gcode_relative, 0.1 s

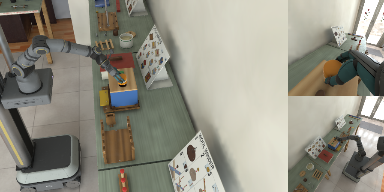R 634 -111 232, 63 8 -78, 12 -99 0, 50, tips 13 7 105, 18 70 105, 3 70 105. Base. Camera 544 -1462 1350, 12 72 -69, 99 -17 0

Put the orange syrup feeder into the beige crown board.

G91 G1 X0.9 Y-1.6 Z-2.1 A0.2 B0.7 C0.0 S35.1
